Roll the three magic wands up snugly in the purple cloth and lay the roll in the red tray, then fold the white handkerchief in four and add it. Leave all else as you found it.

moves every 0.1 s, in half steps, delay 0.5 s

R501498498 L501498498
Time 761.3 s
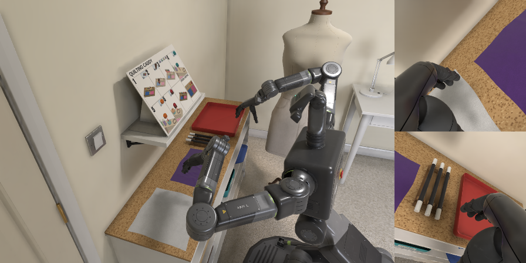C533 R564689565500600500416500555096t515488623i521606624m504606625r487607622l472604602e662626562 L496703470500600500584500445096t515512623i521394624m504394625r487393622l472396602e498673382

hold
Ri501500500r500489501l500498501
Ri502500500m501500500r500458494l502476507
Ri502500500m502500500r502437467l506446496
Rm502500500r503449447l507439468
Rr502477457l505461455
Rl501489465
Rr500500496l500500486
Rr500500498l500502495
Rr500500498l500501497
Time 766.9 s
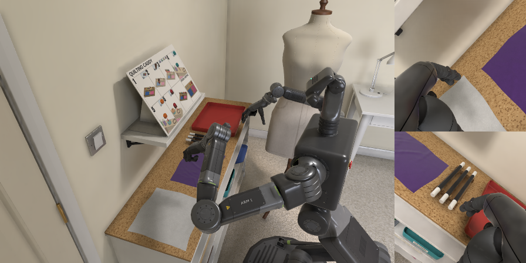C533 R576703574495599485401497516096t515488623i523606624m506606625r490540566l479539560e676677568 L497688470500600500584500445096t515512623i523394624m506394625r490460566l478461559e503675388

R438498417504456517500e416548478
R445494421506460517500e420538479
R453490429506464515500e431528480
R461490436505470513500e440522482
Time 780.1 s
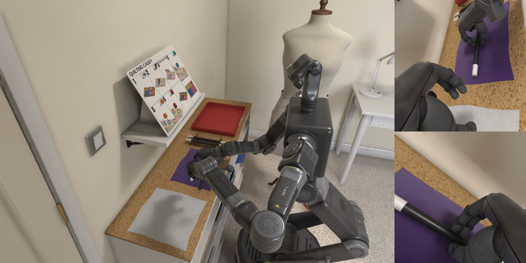C533 R497738526465593513413463533012t515533624i523561625m507561625r490542556l478542551e594729558 L495709462484598506518509402044t515483624i524424626m506424625r490460567l478461559e546670371

Rm500505500r500498507l501498506
Rt500495501m500503501l500499505
R502496501t500495501r500501503l500500503
R506478500t500495501r500500502
R510454499r500500501
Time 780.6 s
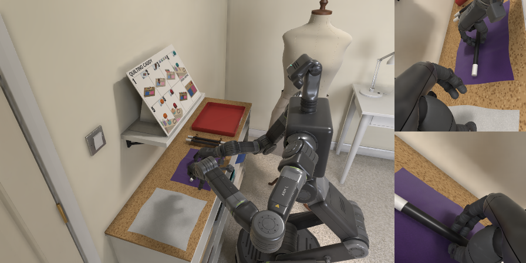C533 R497738526465593513413463533015t515533624i524562625m507562625r490541560l478541553e594729558 L495709462484598506518509402044t515483624i524424626m506424625r490460567l478461559e546670371

R513430503500498500500t500499500e476488504
R515424509500492500500t500501500e475484517
R515438527500480500500t500502500e487480555
R516460546500468500500e508480582
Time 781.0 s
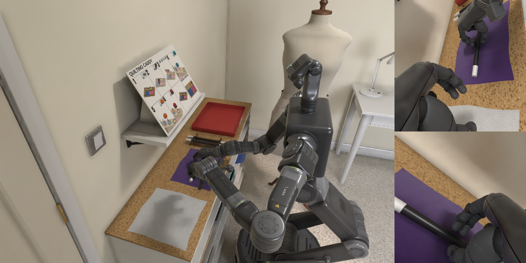C533 R497737526465593513413463533022t515529624i524566625m507566626r490540565l479539559e594729558 L495709462484598506518509402044t515483624i524424626m506424625r490460567l478461559e546670371

R513478559500462500500e527480598
R513490559500460500500
R513496561500460500500
R513498559500460500500
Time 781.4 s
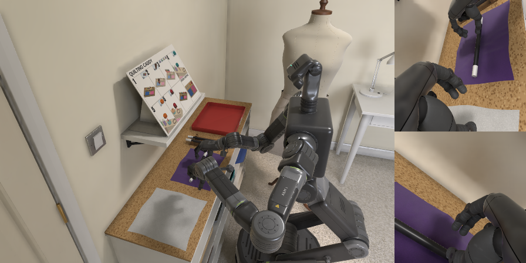C533 R499724527464593512412462530024t515527625i524566625m507566626r490540566l479539559e591727559 L495709462484598506518509402044t515483624i524424626m506424625r490460567l478461559e546670371

R511498559498460500500
R511496559498460500500
R511498561498460500500
R511498559498460500500
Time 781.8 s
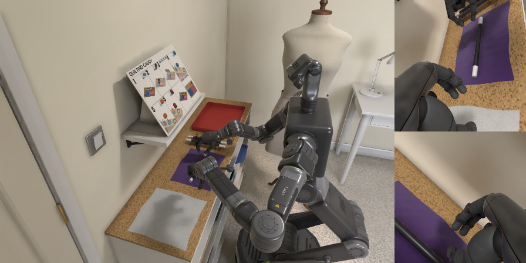C533 R502721538463593502407463503023t515528625i524566625m507566626r490540566l479539559e597722581 L495709462484598506518509402044t515483624i524424626m506424625r490460567l478461559e546670371

R511498559498460500500
R511498559498460500500
R511498561498460500500
R509498562498460500500
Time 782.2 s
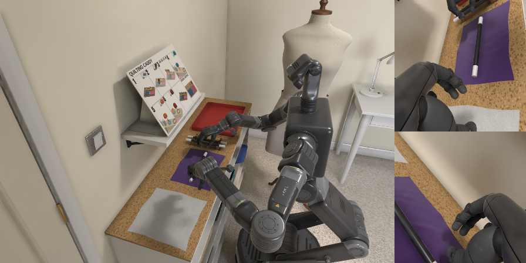C533 R504720548463593493409463481023t515528625i524566625m507566626r490540566l479539559e604715595 L495709462484598506518509402044t515483624i524424626m506424625r490460567l478461559e547670371

R509498560500460500500
R510498557500460500500
R510496555498458500500
R510496557498458500500
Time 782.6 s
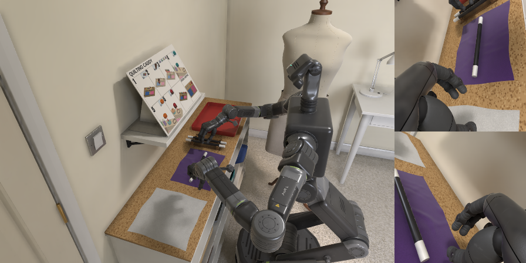C533 R506720559466593483418462457023t515528625i524566625m507566626r490540566l479539559e610703609 L495709462484598506518509402044t515483624i524424626m506424625r490460567l478461559e547670371

R510498555500458500500
R510498555500460500500
R509498553500462500500
R509496551500464500500
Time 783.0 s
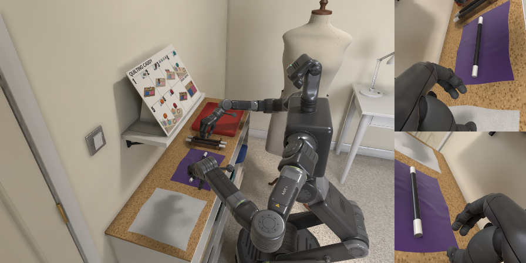C533 R508720571472593474432462437023t515528625i524566625m507566626r490540566l479539559e611696613 L495709462484598506518509402044t515483624i524424626m506424625r490460567l478461559e547670371

R506496542500470500500
R505496530500478500500
R503498514500488500500
hold
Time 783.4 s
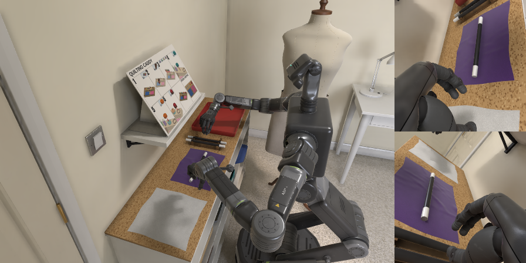C533 R510720583481592466455461420023t515528625i524566625m507566626r490540566l479539559e602694612 L495709463484598506518509402044t515483624i524424626m506424625r490460567l478461559e547670371

hold
R502498500502500500500
hold
R501508498
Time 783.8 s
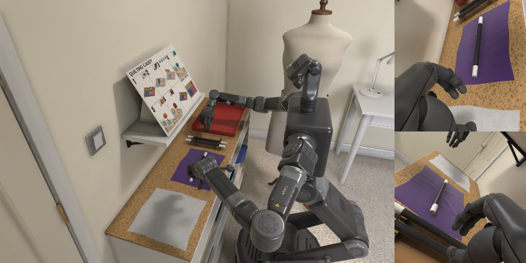C533 R511719589486592463468460414023t515528625i524566625m507566626r490540566l479539559e595692610 L495709463484598506518509402044t515483624i524424626m506424625r490460567l478461559e547670371

R498526490e501506498
R496542484
R493546481
R496542483
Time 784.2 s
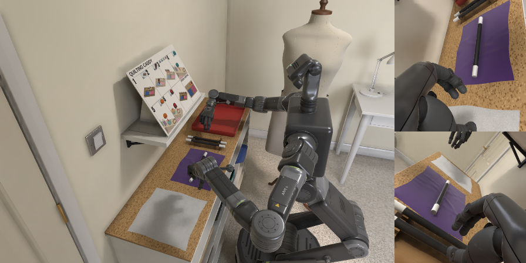C533 R511720589487592463469461413023t515528625i524566625m507566626r490540566l479539559e594691610 L495709463484598506518509402044t515483624i524424626m506424625r490460567l478461559e547670371

R496536484
R497528488
R498524490
R500518492
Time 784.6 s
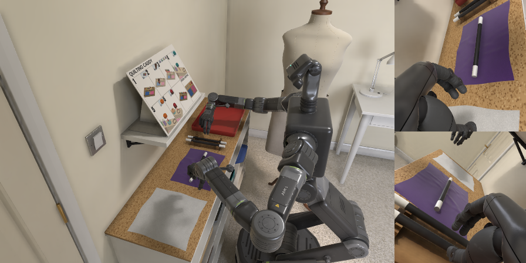C533 R510725587487592463469461413023t515528625i524566625m507566626r490540566l479539559e594692609 L495709463484598506518509402044t515483624i524424626m506424625r490460567l478461559e547670371

hold
hold
hold
hold
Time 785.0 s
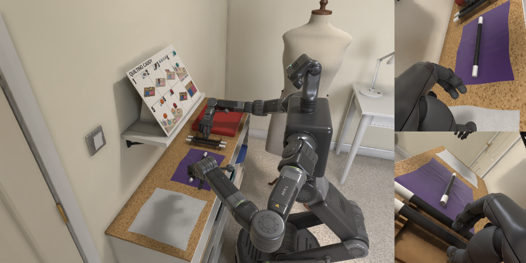C533 R509733585487592463469461413023t515528625i524566625m507566626r490540566l479539559e593696607 L495709463484598506518509402044t515483624i524424626m506424625r490460567l478461559e547670371

hold
R502498500
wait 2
Rt500506500i500495500m500494500
hold
Rt500506500i500495500m500494500
Rt500501500i500495500
Rt500504499i500499500m499497499
Rt501509497i499498499m499496498r500500498l500500499
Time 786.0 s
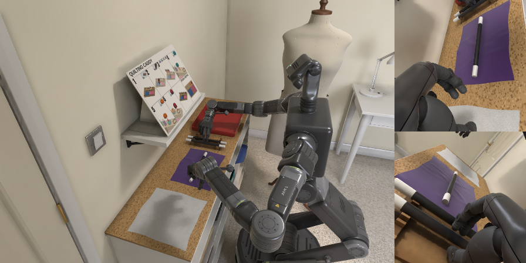C533 R509735584487592463469461413023t515528625i524566625m507566626r490540566l479539559e593697606 L495709462484598506518509402044t515483624i524424626m506424625r490460567l478461559e547670371

Rt501511496i499497498m499496497r500500497l501500497
Rt501510497
R502486500i500495499m500494498r500500497l501501497
R502468500r500500497
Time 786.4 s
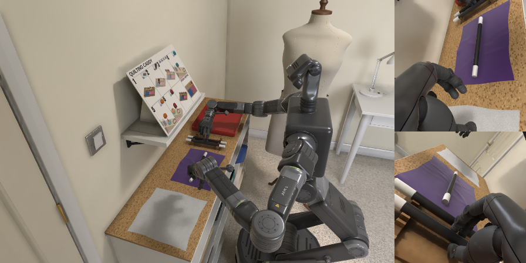C533 R509735584487592463469461413014t515532625i524561626m507561626r490540566l479539559e593697606 L495709462484598506518509402044t515483624i524424626m506424625r490460567l478461559e547670371

R501442496500504500500l500500498
R501420489500508500500t500510497m500495498r500500497l500500498
R501422479500518502500
R499448463499528502500r500501497l500501498e545496522
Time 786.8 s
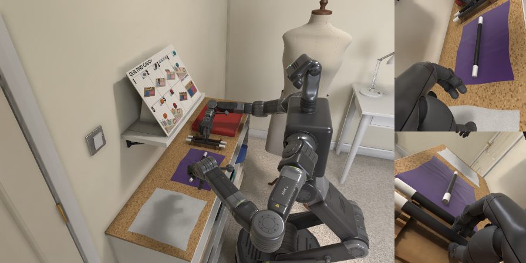C533 R509735584487592463469461413012t515534624i523561625m506561625r490540563l479539557e593697606 L495709463484598506518509402044t515483624i524424626m506424625r490460567l478461559e547670371

R498480451499536502500
R499492447497540503500
R499498447497542503500r500501498l500501498
R499500447499542502500
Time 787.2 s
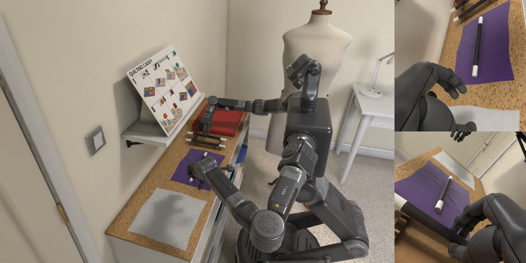C533 R508725583486592464467461414012t515533624i524560626m506560626r490540560l479540554e595694608 L495709463484598506518509402044t515483624i524424626m506424625r490460567l478461559e547670371

R497500447499540502500
R497500447499540502500r499502499
R498500445499540502500
R498500443499540502500
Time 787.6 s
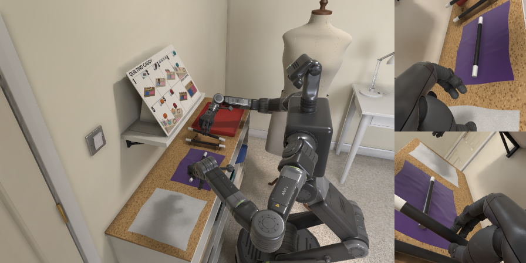C533 R507719574477592468449461423012t515533624i524560626m506560626r490541558l479541552e604695612 L495709462484598506518509402044t515483624i524424626m506424625r490460567l478461559e547670371

R498498443497540505500
R496498445497542505500
R495498448499542504500
R493498448500542502500
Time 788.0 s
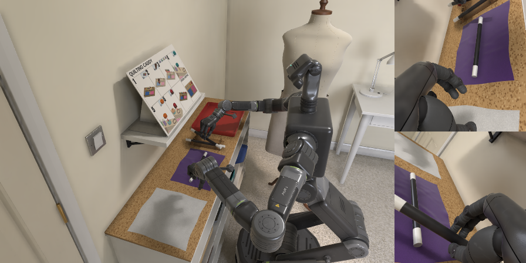C533 R506719564468591475430459441012t515533624i524560626m506560626r490542556l478542551e610696613 L495709462484598506518509402044t515483624i524424626m506424625r490460567l478461559e547670371

R493500448500542502500
R493500448499544502500
R495500448499542502500
R495500448500542502500
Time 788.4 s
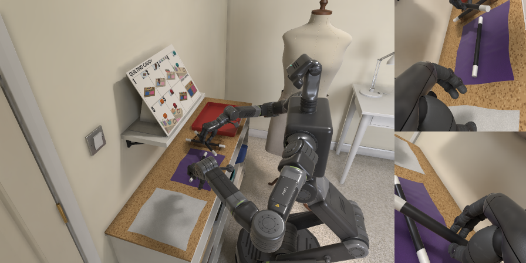C533 R506719553460590484418457462012t515533624i524560626m506560626r490543556l478542551e610702609 L495709462484598506518509402044t515483624i524424626m506424625r490460567l478461559e547670371

R495502448500542502500
R495502446500542502500
R495510448500540502500e460516413
R494520452500538502500e463506429
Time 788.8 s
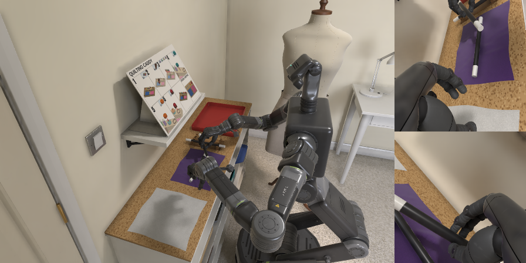C533 R504719542455589496411455490012t515533624i524560626m506560626r490543556l478542551e603720588 L495709462484598506518509402044t515483624i524424626m506424625r490460567l478461559e547670371

R495538462500530502500e482508445
R498556478500518500500e505512464
R500562492
R502554500500502500500
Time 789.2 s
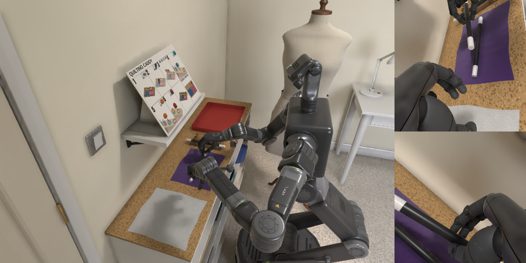C533 R503720533454589507412454513012t515533624i524560626m506560626r490543556l478542551e598727572 L495709462484598506518509402044t515483624i524424626m506424625r490460567l478461559e547670371

R502540501
R502532501t502510497i499495498
R500522500
hold
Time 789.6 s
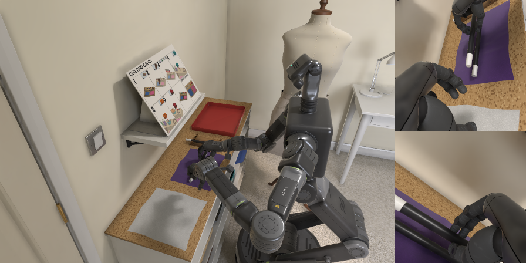C533 R502726525456588516417453531012t515533624i524560626m506560626r490543556l478542551e595729561 L495709462484598506518509402044t515483624i524424626m506424625r490460567l478461559e546670371

R500500502
hold
hold
R502498501
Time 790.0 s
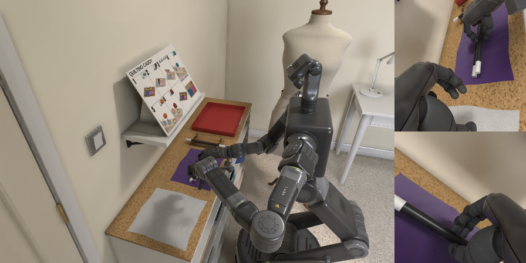C533 R502736525456588517417453531012t515533624i524560625m506560626r490543556l478542551e599730561 L496709462484598506518509402044t515483624i524424626m506424625r490460567l478461559e546670371

Rt500510497i499496499
Rt500507498i499499499m500498498r500499502l500499501
Rt500500499i500503500m500502499r500498506l501499503
Rt500496500i500505500m500505500r500499506l501498507
Rt500495500i500505500m500505500r500498508l501499505
Ri500503500r500499505
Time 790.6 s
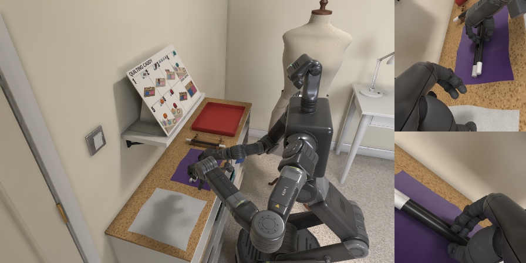C533 R502737525456588517417453531012t516533624i524560625m506560625r490543556l478542551e599731561 L495709462484598506518509402044t515483624i524424626m506424625r490460567l478461559e546670371

R502496501t500496500l500500502
R506478499r500500501
R510454499r500500501l500500502
R513430501500496500500e479490505
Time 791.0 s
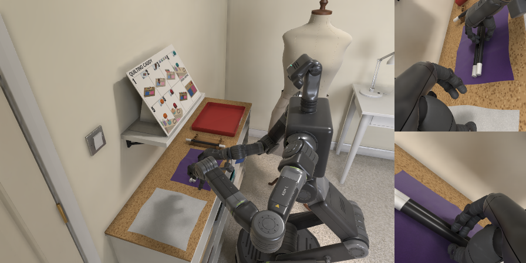C533 R502737525456588517417453531017t515531624i524564625m507563625r490541561l479540555e599731561 L495709462484598506518509402044t515483624i524424626m506424625r490460567l478461559e546670371

R515424509500490500500t500501500e478486518
R513438526502480500500e491484546
R511460543501470498500e510482574
R509480551501462498500e523476593
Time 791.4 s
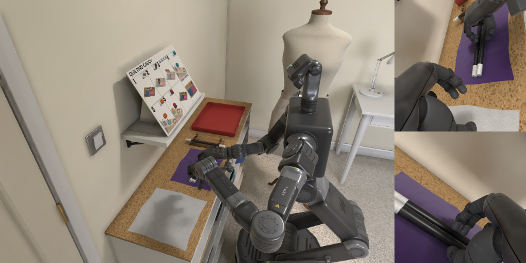C533 R502735525456588517417453531023t515527624i524566625m507566625r490540566l478539558e599731561 L495709462484598506518509402044t515483624i524424626m506424625r490460567l478461559e546670371

R505490554500460498500e532468601
R504498555500460498500
R504496555500460498500
R505498552501460498500
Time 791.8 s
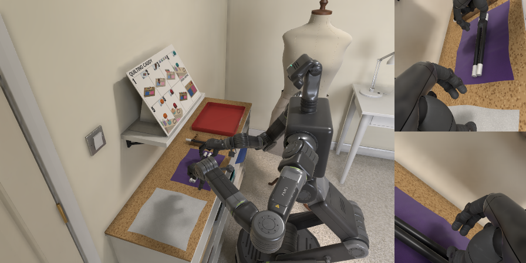C533 R505722527455588513415453523023t515528624i524566625m507566625r490540566l478540559e596728564 L495709462484598506518509402044t515483624i524424626m506424625r490460567l478461559e546670371

R503498553501460498500
R504498555500460498500
R504496555500460498500
R504498555499460496500
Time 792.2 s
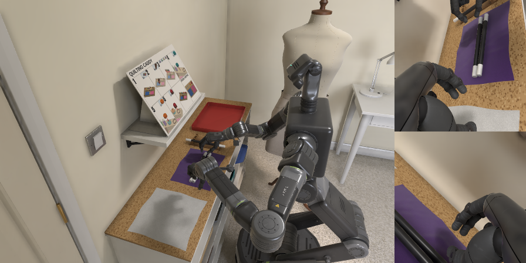C533 R506721537455589501411455499023t515528624i524566625m507566625r490540566l478540559e601722584 L495709462484598506518509402044t515483624i524424626m506424625r490460567l478461559e546670371

R503498553499460496500
R502498555499460496500
R502498557500460498500e504438534
R500498558500460498500e500472515
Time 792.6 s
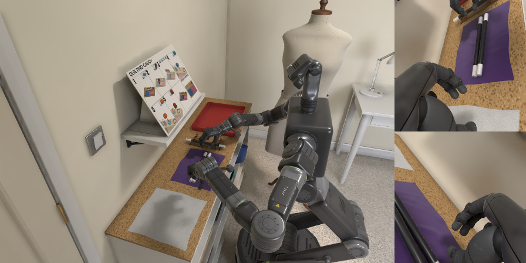C533 R506720547457590490414456474023t515528624i524566625m507566625r490540566l478540559e608710602 L495709462484598506518509402044t515483624i524424626m506424625r490460567l478461559e547670371

R501498553500460498500
R502496549500460498500
R502496549501460498500
R502496549501458498500
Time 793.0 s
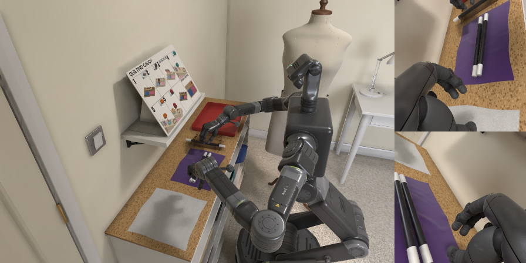C533 R507720557463591480423458452023t515528624i524566625m507566625r490540566l478540559e611694615 L495709462484598506518509402044t515483624i524424626m506424625r490460567l478461559e547670371

R502496549501458498500
R502498549500460498500
R501498545501464498500 L502498500
R501498537501470498500
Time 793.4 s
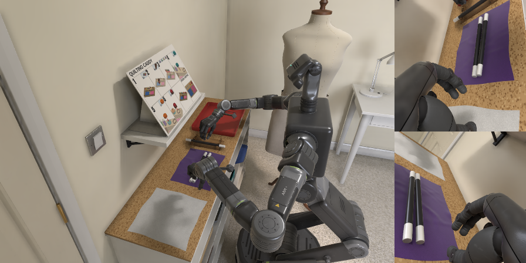C533 R507720567471591471438459433023t515528624i524566625m507566625r490540566l478540559e610690616 L495709463484598506518509402044t515483624i524424626m506424625r490460567l478461559e547670371

R502498526501478498500
hold
R503498505
hold
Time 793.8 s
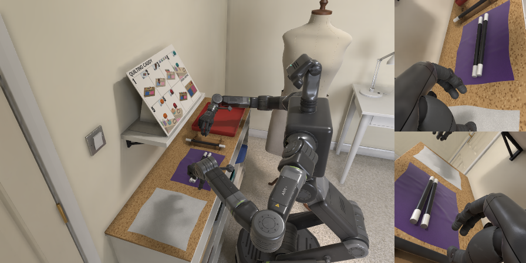C533 R507720578482592464461460417023t515528624i524566625m507566625r490540566l478540559e599690612 L495709463484598506518509402044t515483624i524424626m506424625r490460567l478461559e547670371

hold
hold
R498516490500496500500
R493534481500494500500
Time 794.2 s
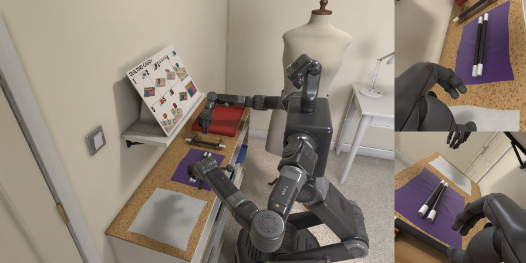C533 R508720581487592463468461414023t515528624i524566625m507566625r490540566l478540559e594689611 L495709462484598506518509402044t515483624i524424626m506424625r490460567l478461559e547670371

R491548473500492500500
R492546477500494500500
R495540481
R497532486e494506491
R499524488
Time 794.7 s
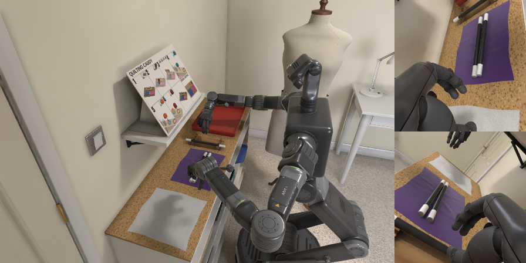C533 R507721581487592463470461413023t515528624i524566625m507566625r490540566l478540559e592690609 L496709462484598506518509402044t515483624i524424626m506424625r490460567l478461559e547670371

R499522490
R500514494
hold
hold
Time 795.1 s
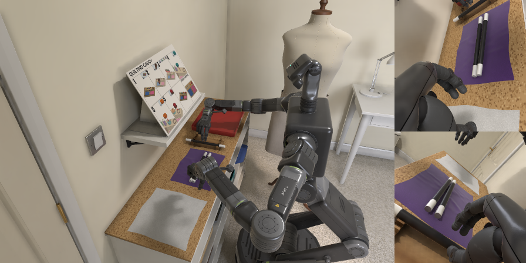C533 R506730577489592462472461412023t515528624i524566625m507566625r490540566l478540559e590693607 L495709462484598506518509402044t515483624i524424626m506424625r490460567l478461559e547670371

R502498500
hold
Rt500499500i500496500m500496500
hold
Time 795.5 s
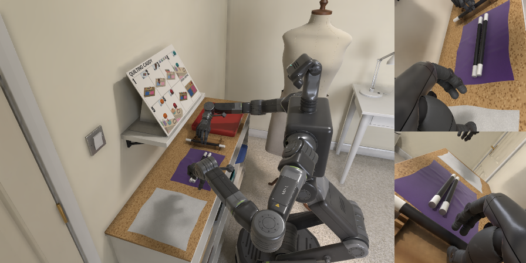C533 R505734575489592462472461412023t515528624i524566625m507566625r490540566l478540559e589694605 L495709462484598506518509402044t515483624i524424626m506424625r490460567l478461559e547670371

Ri500496500m500496500
Ri500496500m500495500
Ri500496500
Ri500496500m500495500
Ri500495500m500495500
Ri500495500m500495500
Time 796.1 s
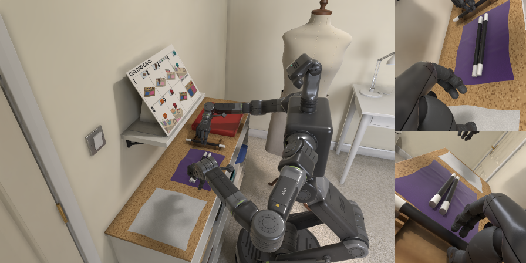C533 R505734575489592463472461412021t515527624i524562625m507562625r490540566l478540559e589694605 L495709462484598506518509402044t515483624i524424626m506424625r490460567l478461559e547670371

Ri500495500m500495500
Rt500503500i500499500m500499500
Rt500508499i499498499m499498499r500500498l501500499
Rt501511498i499497498m499497498r500500497l501500497
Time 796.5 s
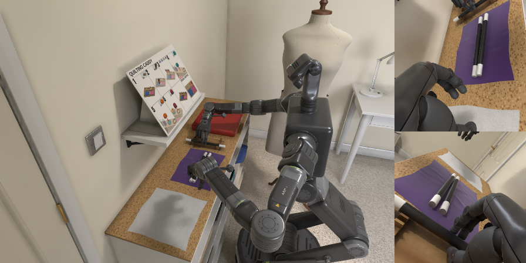C533 R505734575489592462472461412016t515527624i524558625m507557625r490540566l478540559e589694605 L495709462484598506518509402044t515483624i524424626m506424625r490460567l478461559e547670371

R502488501
R502468500t501511498i499494498m500494497r500500497
R501440496500502502500r500500497l500500498
R502418491500508502500l500500498
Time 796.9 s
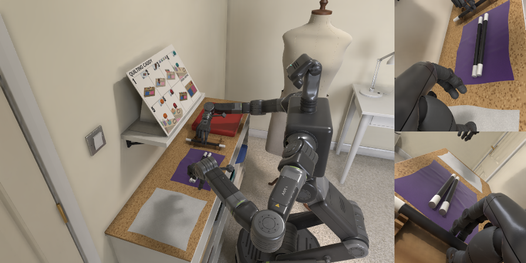C533 R505734574489592462472461412014t515526624i524555626m507554626r490540566l478540559e589694605 L495709462484598506518509402044t515483624i524424626m506424625r490460567l478461559e547670371

R503422481500518502500r500500497l500500498
R504450468499530502500l500501498
R506480457498538500500r500501497l500501498
R505492455499542502500e555502523
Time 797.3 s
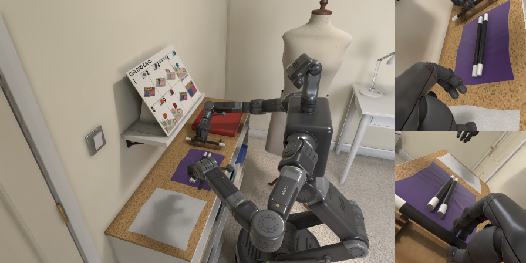C533 R505731574489592463472461412012t515528624i524555625m506554626r490540563l479540556e589693606 L495709462484598506518509402044t515483624i524424626m506424625r490460567l478461559e547670371

R505496453499542502500r500501498l500501498e550498520
R505500453497542503500e544494518
R504500451497542503500e534494514
R505500453499542504500i499495499r500501499
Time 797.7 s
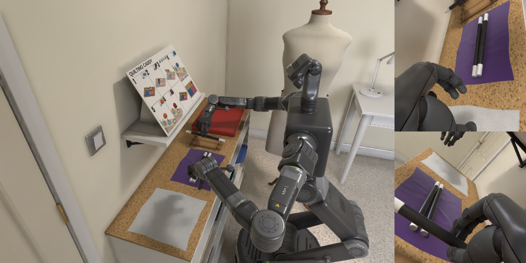C533 R505719569481592466457461418012t515528625i524555625m507554625r490540559l478541553e598691611 L496709462484598506518509402044t515483624i524424626m506424625r490460567l478461559e547670371

R505500453499540504500
R504498451499540502500
R504500451499540502500r499501499
R502498452499542502500
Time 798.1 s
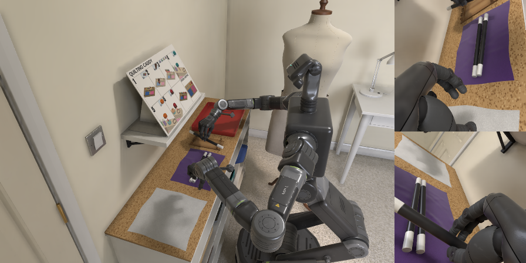C533 R505719561472591471439460432012t515528625i524555625m507554625r490541557l478542551e605690614 L495709462484598506518509402044t515483624i524424626m506424625r490460567l478461559e547670371

R503498454499544502500
R501498454499544504500
R501500456499544504500
R501500456499544502500
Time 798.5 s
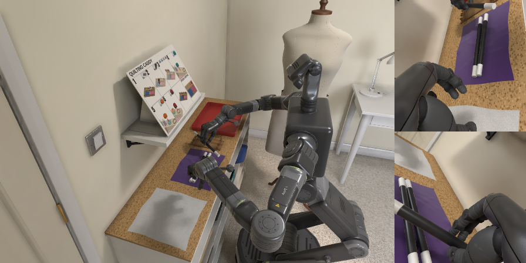C533 R506719550463591481422458454012t515528625i524555626m507554625r490542556l478542551e607693614 L496709462484598506518509402044t515483624i524424626m506424625r490460567l478461559e547670371

R501500454500542502500
R500502452500542502500
R500504452500542502500
R501504454500544502500
